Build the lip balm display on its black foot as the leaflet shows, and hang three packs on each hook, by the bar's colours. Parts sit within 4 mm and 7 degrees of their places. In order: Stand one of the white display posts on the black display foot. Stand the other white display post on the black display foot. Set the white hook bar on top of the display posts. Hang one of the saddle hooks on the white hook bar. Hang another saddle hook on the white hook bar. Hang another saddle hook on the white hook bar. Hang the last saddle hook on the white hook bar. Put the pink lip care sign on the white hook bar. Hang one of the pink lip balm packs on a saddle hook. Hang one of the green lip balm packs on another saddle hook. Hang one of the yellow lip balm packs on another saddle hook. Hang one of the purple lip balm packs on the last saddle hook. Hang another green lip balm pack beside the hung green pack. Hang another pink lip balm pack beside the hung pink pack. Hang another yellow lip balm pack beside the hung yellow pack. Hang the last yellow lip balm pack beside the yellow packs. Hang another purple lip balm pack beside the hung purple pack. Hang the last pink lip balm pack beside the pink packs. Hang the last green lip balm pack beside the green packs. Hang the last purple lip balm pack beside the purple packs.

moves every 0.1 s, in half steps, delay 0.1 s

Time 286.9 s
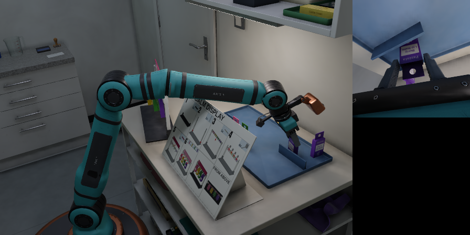C529 R593684517542591507483500599045

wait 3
R496476499
R496452499
R496426499
R494414501
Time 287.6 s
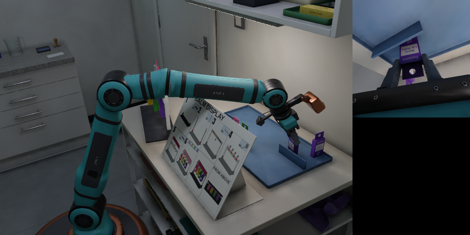C529 R593681517542591507483500599045

R483418503
R464426508
R437428512
R414422516
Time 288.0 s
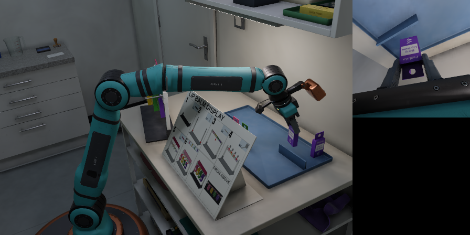C529 R591669517541591507483500599045

R397416519
R391414520
R389414522
R387414522
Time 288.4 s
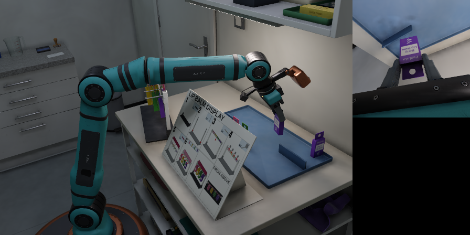C529 R576656520542591507483500599045

R385414521
R383412521
R383412521
R385412523
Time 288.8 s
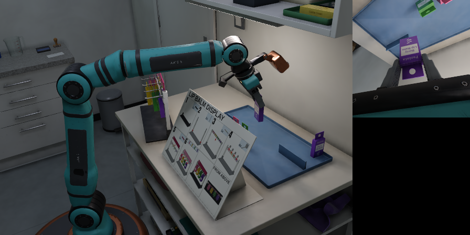C529 R557642523542591507483500599045

R385412523
R383416523
R378422524
R376428526
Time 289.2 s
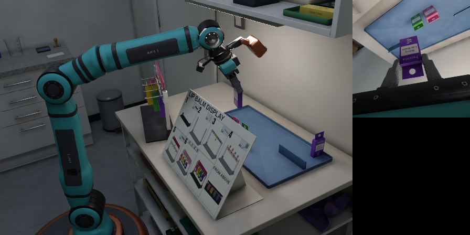C529 R538627527542591507483500599045

R371438531
R369448533
R364460536
R364472538
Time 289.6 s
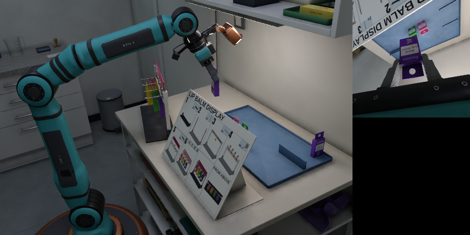C529 R517617532542591507483500599045

R363484540
R363496542
R363506546
R363516546
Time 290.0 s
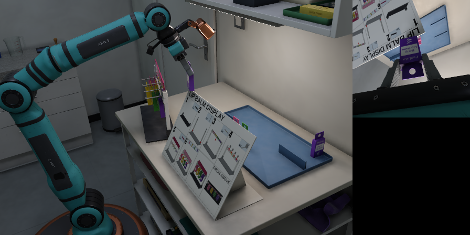C529 R495614538542591507484500599045

R365520546
R366526547
R370530549
R374538550
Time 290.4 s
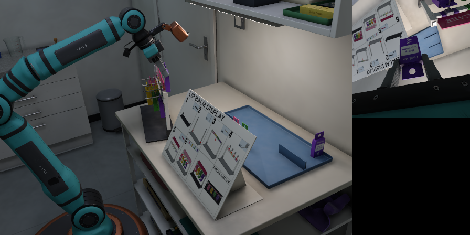C529 R472617546542590506484501599045

R382546551
R392554555
R407570560
R422586564
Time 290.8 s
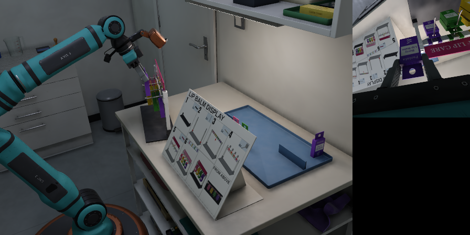C529 R452624555542590506484501599045

R446604566
R467614565
R486616561
R495612554
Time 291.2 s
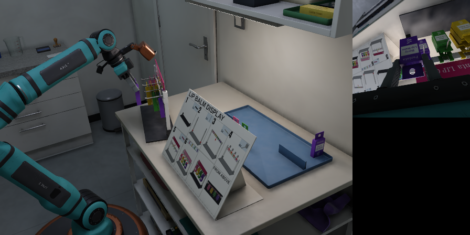C529 R441640565542590506484501599045

R501598541
R506580527
R506550513
R503524505
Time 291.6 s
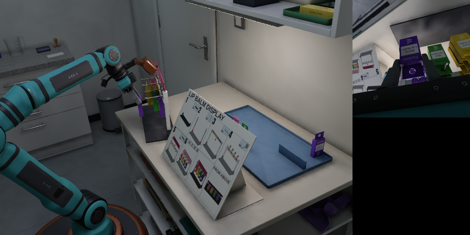C529 R441658573542591507484500599045

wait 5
R500500500
hold
hold
hold
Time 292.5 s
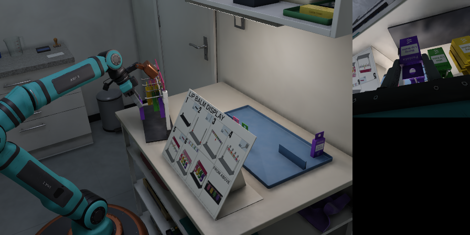C529 R442661574542591507483500599045

R518498503
R536496504
R558498508
R569502510
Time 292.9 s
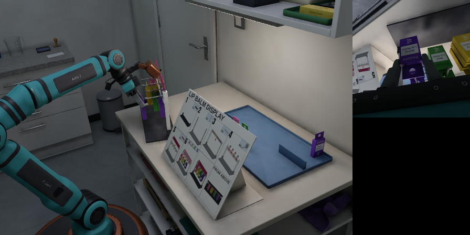C529 R445661574541591507483500599045

R569504512
R561506510
R539504507
hold
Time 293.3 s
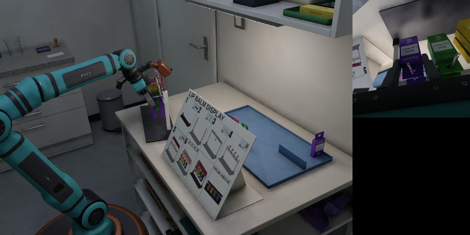C529 R457662576541591507483500599045

hold
hold
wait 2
R500498500500500500508
hold
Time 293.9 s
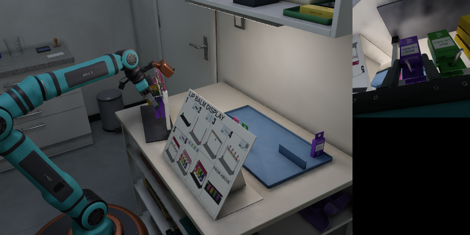C529 R458662576542591507483500599045

hold
R498498498
hold
hold
hold
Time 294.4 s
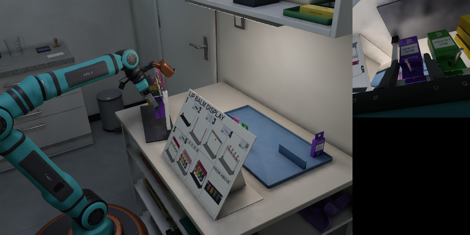C529 R458662576541591507483500599053

R478498496
R461496493
R453484488
R462468483
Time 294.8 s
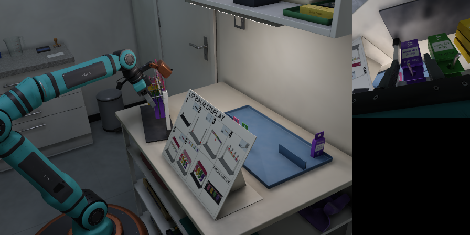C529 R455662576542591507483500599053

R486436475499500504500
R507408469499500506500
R530384465498500510500
R546380465498500512500
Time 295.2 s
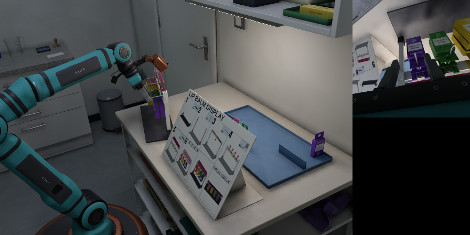C529 R453651571540591507483500599053

R565384464498498514500
R579398463495494517500
R598418462494490525500
R612442464492488531500
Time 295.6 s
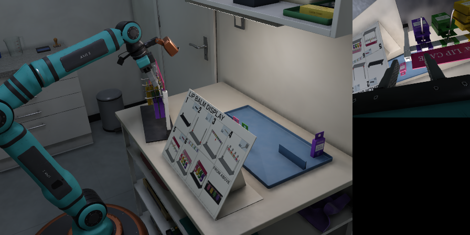C529 R463632565531595506481500598053

R625468468491484537500
R630488469490482537500
R631508470490482535500
R629520469492484531500
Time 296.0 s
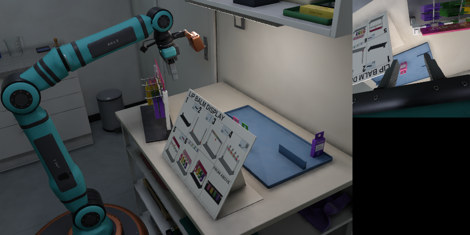C529 R484627560511599503472500596053

R626534469493484523500
R624546469494486517500
R619560468497488509500
R615570469499490502500
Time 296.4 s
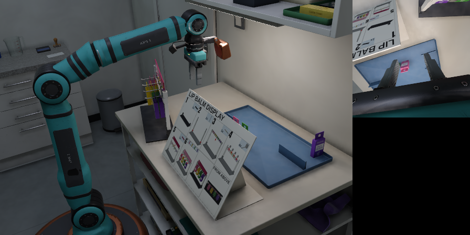C529 R505633555497600500464499593053

R609578470500490496500
R599584474500492494500
R589590482501492494500
R580594488501494494500
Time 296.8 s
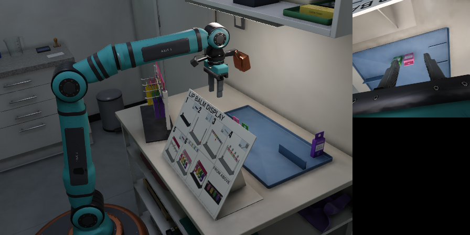C529 R524646550497600500459499591053

R568596496
R557594500500498496497
R540584504500498496497
R528568507
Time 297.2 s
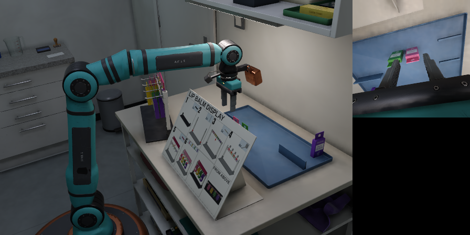C529 R536663550499600500457500590050

R513540506
R505518504
hold
hold
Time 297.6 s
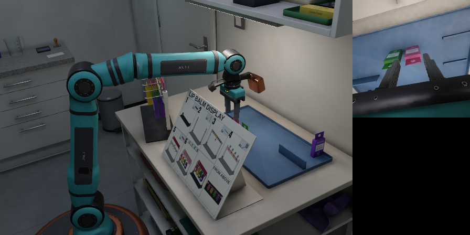C529 R539670550501600500456500590050

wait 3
R497496501
hold
hold
R501514503
R506532505
R513550509
R515558510
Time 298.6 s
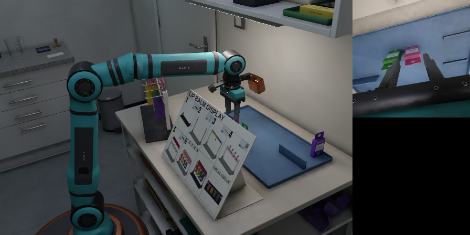C529 R539672551501600500456500590050

R515556510
R512546508
R506530505500500500500
hold
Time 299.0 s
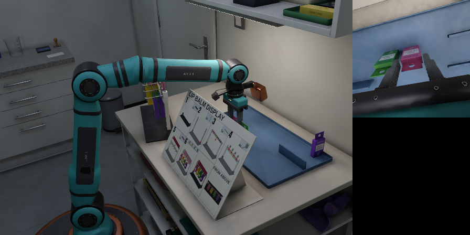C529 R542682552501600500456500590050

R499502502
hold
hold
R497496501500500500494
hold
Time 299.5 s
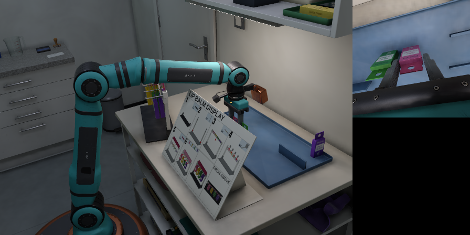C529 R543684552500600500456500590050

hold
hold
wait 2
R502486510500504500500
R507474521500508500500
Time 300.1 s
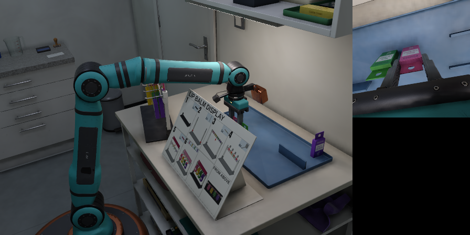C529 R543684553500600500456500590045

R521470553500520500500
R535476580500530500500
R544490600500536500500
R545504601500536500500
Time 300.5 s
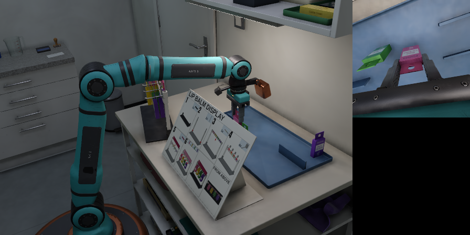C529 R547680561500600500467500594045

R534516578501528498500
R522522551501518498500
R507518524
R500508510500504500500
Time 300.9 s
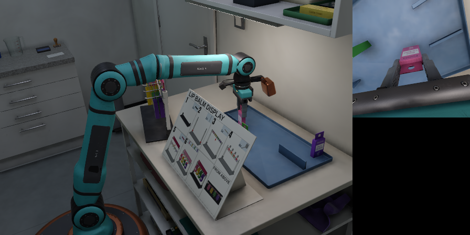C529 R553683574500600500482500598045

hold
R498498500
R498498500
hold
R498498500500500500508
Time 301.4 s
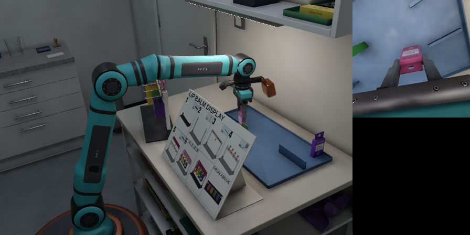C529 R553684575500600500483500599045

hold
hold
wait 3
R498496502501500492500
R498498502503500482500
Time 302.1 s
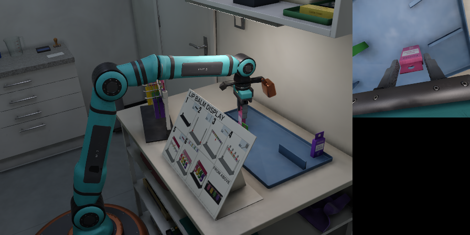C529 R553684575500600500483500599053

R498498502505500468500
R496498499507500459500
R498498500508500453500
R498496500508500453500
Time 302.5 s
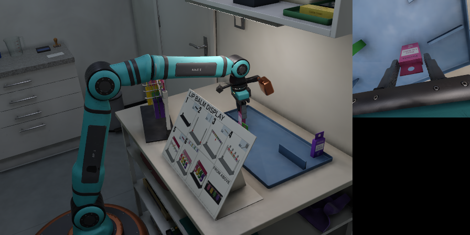C529 R553684575514599502483500599053

R498496500507500459500
R498496500506500466500
hold
hold
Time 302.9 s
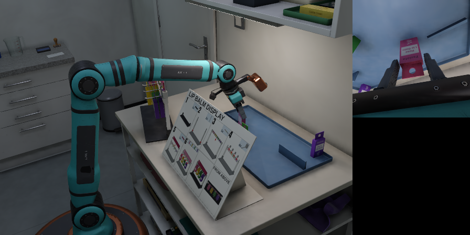C529 R553684575538592506484500599053

hold
hold
hold
R498496502500500498490
hold
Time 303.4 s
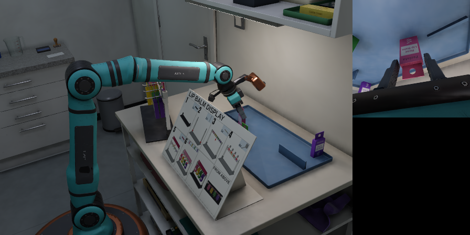C529 R553684575541591507484500599053

hold
R498498500
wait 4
R498498498
hold
hold
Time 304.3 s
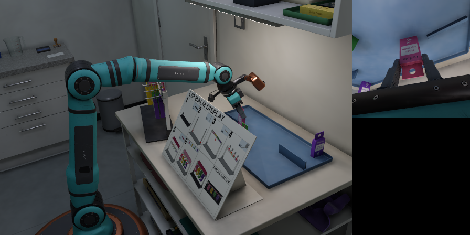C529 R553684575542591507484500599045

R498484500
R494468501
R479448505
R456436509
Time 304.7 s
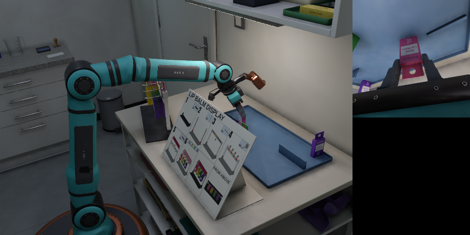C529 R553681575542591507484500599045

R433424515
R414414520
R403408522
R397406524
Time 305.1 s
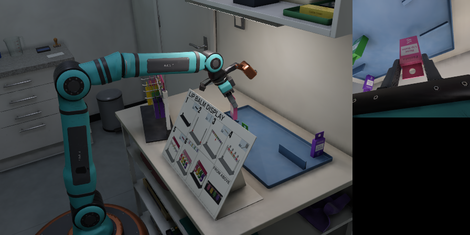C529 R542669577542590507484500599045

R395406523
R394406525
R393406525
R393404525
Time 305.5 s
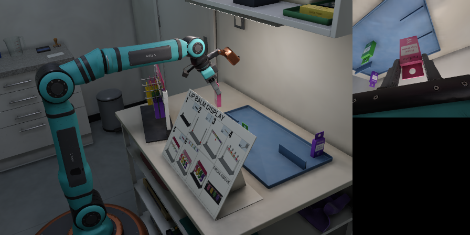C529 R525653581542590507484500599045

R393404525
R393404525
R393406525
R391406525
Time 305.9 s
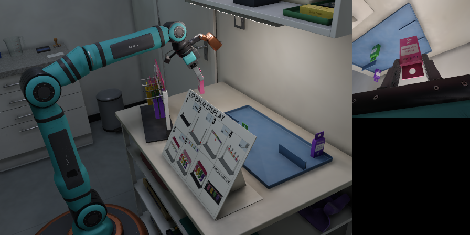C529 R507638586542590507484500599045

R389408524
R388412526
R384418528
R380428529
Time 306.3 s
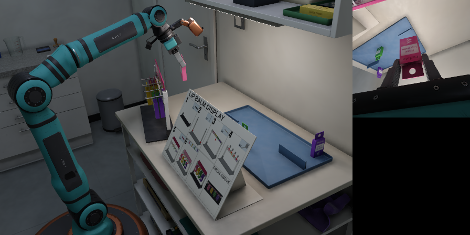C529 R489623590542590506484501599045

R373442532
R367458535
R364480538
R364502538
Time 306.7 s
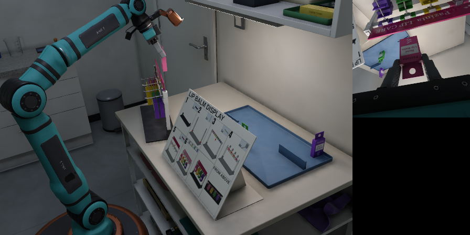C529 R468613595543590506484501599045

R368526541
R375546544
R386566552
R401584559
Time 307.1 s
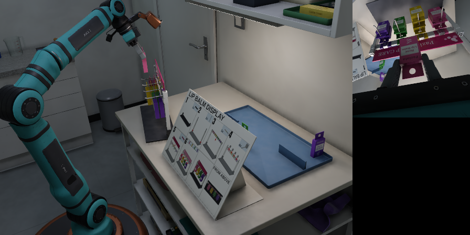C529 R446618603543590506484501599045

R422600566
R442610570
R464618573501498504500
R480620570
